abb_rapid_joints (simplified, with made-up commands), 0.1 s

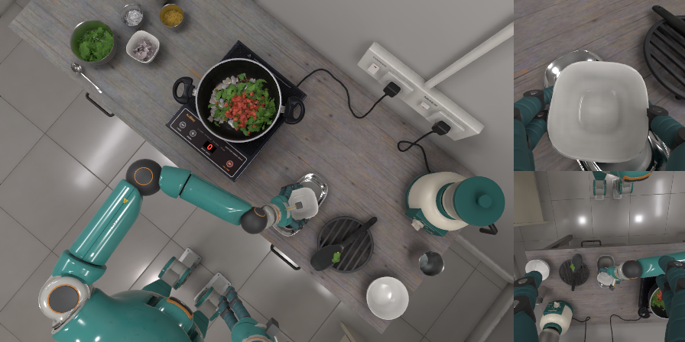R joints 167 61 -89 83 141 -115 -23, 353 -117 499, 0 0 -100, 0 100 0, 126, tips 0 -75 146, 12 74 147, -12 74 147. L joints 103 35 -81 91 -129 54 -33, 607 -89 48, 53 -37 -76, -58 -82 0, 81, tips 0 50 145, 12 -50 146, -12 -47 147. Torso joints 412. Camera 528 27 1213, 6 5 -100, 63 -78 0
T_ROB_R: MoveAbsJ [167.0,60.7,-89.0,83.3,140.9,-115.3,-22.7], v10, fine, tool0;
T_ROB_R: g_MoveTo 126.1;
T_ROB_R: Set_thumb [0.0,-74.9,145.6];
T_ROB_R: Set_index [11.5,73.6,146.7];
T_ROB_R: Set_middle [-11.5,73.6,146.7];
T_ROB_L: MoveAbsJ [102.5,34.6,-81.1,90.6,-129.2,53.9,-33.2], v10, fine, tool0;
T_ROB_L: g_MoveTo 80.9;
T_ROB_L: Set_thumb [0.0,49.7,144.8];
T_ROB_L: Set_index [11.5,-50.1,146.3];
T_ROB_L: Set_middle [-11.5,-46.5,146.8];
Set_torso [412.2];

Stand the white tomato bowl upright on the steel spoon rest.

T_ROB_L: MoveAbsJ [102.0,34.4,-81.3,90.2,-129.8,53.5,-33.2], v60, fine, tool0;
T_ROB_L: g_MoveTo 65.8;
T_ROB_L: Set_thumb [0.0,21.2,141.8];
T_ROB_L: Set_index [11.5,-19.8,141.6];
T_ROB_L: Set_middle [-11.5,-20.9,143.3];
